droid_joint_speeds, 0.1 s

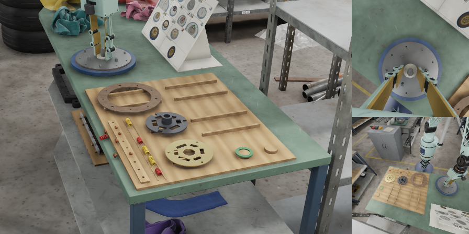R joints -64 43 106 1 26 -7, 371 698 53, 2 7 -100, 94 -35 0, 49. Torso joints 164. Base. Camera 1235 -1117 919, -26 83 -50, 95 32 4

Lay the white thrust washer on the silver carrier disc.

[0.00, 0.00, 0.00, 0.00, 0.00, 0.00, 0.78, 0.000, 0.000, 0.000, 0.00]
